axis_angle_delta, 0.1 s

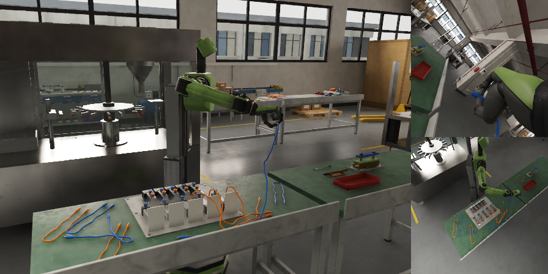R 579 -479 1301, 61 -4 -79, 74 37 56, 0, tips 18 36 106, 19 56 108, 7 45 62, -10 43 56. Base. Camera 632 -2085 1629, -25 94 -24, 97 26 1

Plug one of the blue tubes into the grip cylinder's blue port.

position: -0.3 1.3 0.2; rotation: -0.47 0.05 0.88 6.0; gripper: 0.0; thumb: 0.0 1.2 -0.6; index: 0.3 -1.3 -1.0; middle: 0.0 0.0 0.1; ring: 0.0 0.0 0.0
base: 0.0 0.0 0.0
